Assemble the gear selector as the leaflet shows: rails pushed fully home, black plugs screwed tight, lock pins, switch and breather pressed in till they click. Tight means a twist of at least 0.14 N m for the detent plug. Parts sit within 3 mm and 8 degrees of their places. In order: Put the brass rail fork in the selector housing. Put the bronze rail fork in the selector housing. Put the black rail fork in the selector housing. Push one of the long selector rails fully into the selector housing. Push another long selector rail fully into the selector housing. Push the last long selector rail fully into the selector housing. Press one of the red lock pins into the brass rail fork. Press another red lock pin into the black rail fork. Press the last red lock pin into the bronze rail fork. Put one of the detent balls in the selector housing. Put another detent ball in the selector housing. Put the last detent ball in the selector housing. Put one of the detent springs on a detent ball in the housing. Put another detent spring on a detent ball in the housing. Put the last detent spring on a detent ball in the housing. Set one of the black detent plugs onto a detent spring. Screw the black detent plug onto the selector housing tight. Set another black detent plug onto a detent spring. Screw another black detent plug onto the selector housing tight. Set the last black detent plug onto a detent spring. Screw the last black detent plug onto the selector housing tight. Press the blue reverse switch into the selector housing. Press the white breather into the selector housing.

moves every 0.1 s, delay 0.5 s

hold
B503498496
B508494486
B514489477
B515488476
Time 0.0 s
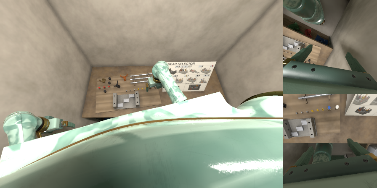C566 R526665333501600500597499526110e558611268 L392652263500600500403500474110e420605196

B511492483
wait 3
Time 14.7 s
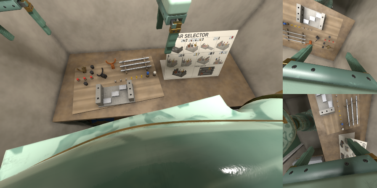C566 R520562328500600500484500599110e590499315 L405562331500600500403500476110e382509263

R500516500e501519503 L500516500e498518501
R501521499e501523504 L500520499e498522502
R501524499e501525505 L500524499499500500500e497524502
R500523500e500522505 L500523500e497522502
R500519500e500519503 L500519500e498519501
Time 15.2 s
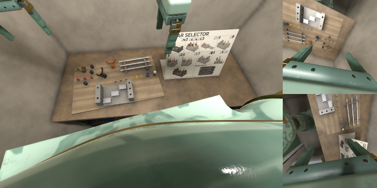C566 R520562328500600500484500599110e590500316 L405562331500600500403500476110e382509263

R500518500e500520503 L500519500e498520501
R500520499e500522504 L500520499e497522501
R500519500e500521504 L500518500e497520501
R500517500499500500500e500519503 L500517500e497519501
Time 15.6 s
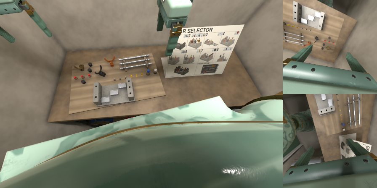C566 R520564327500600500484500599110e591502316 L405564330500600500403500476110e381511262

R500519500e500520504 L501519500e497520501
R501520499e500521504 L501520499e497520501
R500519499e500520504 L500519500e497520501
R500518500e500520504 L500518500e497520502
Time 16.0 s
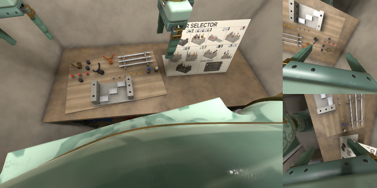C566 R521565325500600500484500599110e592503316 L406565328500600499403500476110e380511261

R500518500e500520504 L500518500e497519502
R500518500e500520504 L500518499e497519501
R500521500e500522505 L500522499e496522502
R501521499e500522505 L500521500e496523502
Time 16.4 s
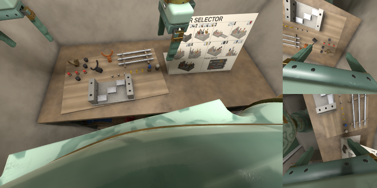C566 R521565323500600499484501599110e593504315 L406565326500600499403500476110e380512259

R501519499e500521505 L500519500e496521502
R500518499e500519505 L500518499e497519502
R500517500e499518505 L500517499e497518502
R500516500e500517504 L500515500e497517502
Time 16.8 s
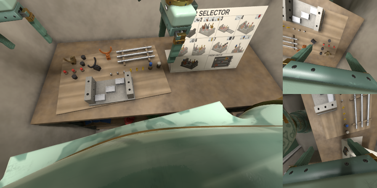C566 R522564320500600499484501599110e594504314 L407564323500600499403500476110e379512257

R500517499e500518504 L500516500e497518502
R500521499e500522506 L500522499e496522502
R500522500e500523507 L500522499e495523502
R500518500e500519506 L500517500e496520502
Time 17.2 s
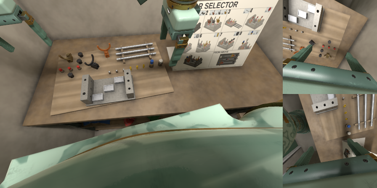C566 R523565317500600499484501599110e595504313 L408565320500600499403500476110e378512255

R501514499e499515504 L501514499e497517502
R501515499e500516504 L501515499e497517502
R500518499e500520506 L500518499e496519502
R500517499e500520506 L500517500e496519502
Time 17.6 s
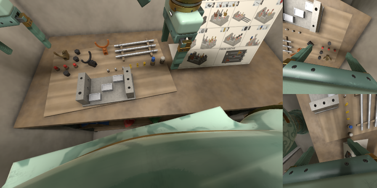C566 R524564314500600499484501599110e596504312 L409564317500600500403500476110e377512252

R500514499e500518505 L500514499e496518502
R498500500 L499499499
hold
hold
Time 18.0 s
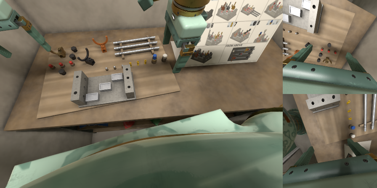C566 R525564310500600499484501599110e597504311 L410564314500600500403500476110e377513250

hold
hold
hold
Le502493499
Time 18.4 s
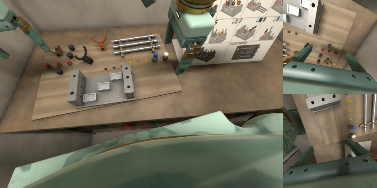C566 R525563308499600500484500599110e597504310 L410563312500600500403500476110e376513249

Le505482497
hold
hold
hold
hold
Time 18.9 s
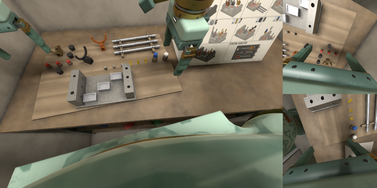C566 R525564309500600499484501599110e597505310 L410564312500600499403500476110e376513249

hold
L498500501500500500460
L495496511500500500460
L491492525500500500460
L485493543500500500472
L480497556
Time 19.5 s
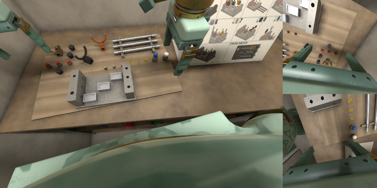C566 R525564309500600499484501599110e597504310 L410564312500600499403500476110e376512248

L479505560
L480514558501499500500
L483531547
L487547535
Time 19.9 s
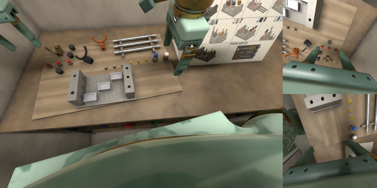C566 R525564309500600499484501599110e597504310 L407562320500600499403500476051e379511252

L492547521
L496537509
L498521502
L500507500
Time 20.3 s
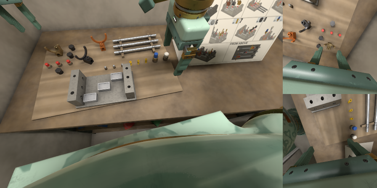C566 R525564309500600499484501599110e597504310 L398565345501600498403501475046e392515271

hold
hold
hold
hold
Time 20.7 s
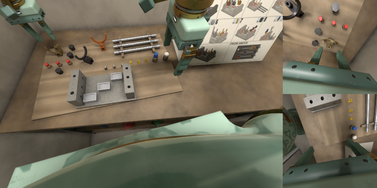C566 R525564309500600499484501599110e597504310 L395583352501600499403500475046e401527281

hold
hold
L500499499
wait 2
L500508500
L500518500
L501524500501500500500
L501526500
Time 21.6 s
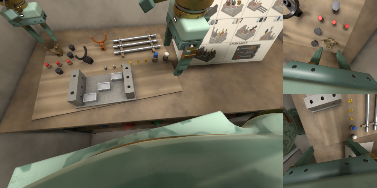C566 R525564309500600499484501599110e597504310 L395584352500600500403500475046e400528281

L500524500
L500520500500499500500
L500511500
hold
